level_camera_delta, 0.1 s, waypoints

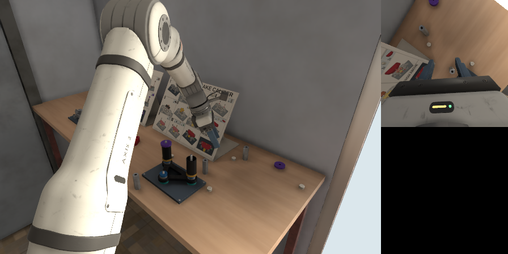R 84 441 727, 41 91 -3, -7 0 -100, 53. Base. Camera 571, -1 47 88, 100 1 0

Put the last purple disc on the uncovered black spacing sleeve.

R562507499500499499500 B500500500
